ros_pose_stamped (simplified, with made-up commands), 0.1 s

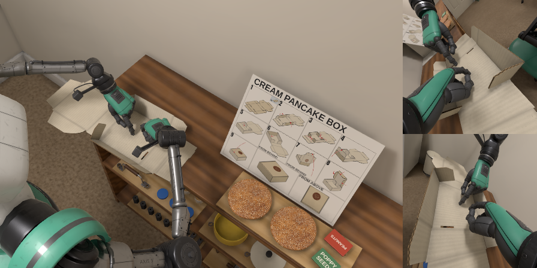R 517 11 799, 6 12 -99, 40 91 13, 0, tips 33 78 94, 28 105 123, 5 40 64, -10 38 59, -22 37 55. L 524 171 778, 1 11 -99, -4 99 11, 0, tips 33 -78 94, 29 -109 121, 5 -40 64, -10 -38 59, -22 -37 55. Base. Camera 12 -578 1948, 45 35 -82, 61 -79 0
right_pose: {position: {x: 0.5169, y: 0.0114, z: 0.7991}, orientation: {x: 0.205, y: 0.976, z: 0.066, w: 0.015}}
right_gripper: {position: 0.0000}
right_thumb: {thumb_x: 0.0326, thumb_y: 0.0778, thumb_z: 0.0943}
right_index: {index_x: 0.0282, index_y: 0.1053, index_z: 0.1228}
right_middle: {middle_x: 0.0053, middle_y: 0.0397, middle_z: 0.0643}
right_ring: {ring_x: -0.0099, ring_y: 0.0380, ring_z: 0.0588}
right_little: {little_x: -0.0220, little_y: 0.0370, little_z: 0.0549}
left_pose: {position: {x: 0.5235, y: 0.1714, z: 0.7784}, orientation: {x: -0.018, y: 0.998, z: 0.056, w: 0.006}}
left_gripper: {position: 0.0000}
left_thumb: {thumb_x: 0.0326, thumb_y: -0.0782, thumb_z: 0.0941}
left_index: {index_x: 0.0295, index_y: -0.1094, index_z: 0.1212}
left_middle: {middle_x: 0.0052, middle_y: -0.0397, middle_z: 0.0638}
left_ring: {ring_x: -0.0099, ring_y: -0.0375, ring_z: 0.0586}
left_little: {little_x: -0.0223, little_y: -0.0374, little_z: 0.0545}
base: {forward: 0.0000, left: 0.0000, turn_left: 0.000}

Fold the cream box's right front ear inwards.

right_pose: {position: {x: 0.5271, y: -0.0006, z: 0.8316}, orientation: {x: 0.232, y: 0.971, z: 0.055, w: 0.012}}
right_index: {index_x: 0.0291, index_y: 0.1091, index_z: 0.1215}
right_middle: {middle_x: 0.0054, middle_y: 0.0398, middle_z: 0.0642}
right_ring: {ring_x: -0.0099, ring_y: 0.0381, ring_z: 0.0588}
right_little: {little_x: -0.0214, little_y: 0.0370, little_z: 0.0554}
left_pose: {position: {x: 0.5229, y: 0.1721, z: 0.7720}, orientation: {x: -0.018, y: 0.998, z: 0.066, w: 0.006}}
left_thumb: {thumb_x: 0.0325, thumb_y: -0.0781, thumb_z: 0.0941}
left_index: {index_x: 0.0285, index_y: -0.1093, index_z: 0.1217}
left_ring: {ring_x: -0.0102, ring_y: -0.0377, ring_z: 0.0593}
left_little: {little_x: -0.0221, little_y: -0.0373, little_z: 0.0545}
base: {forward: 0.0000, left: -0.0001, turn_left: 0.000}
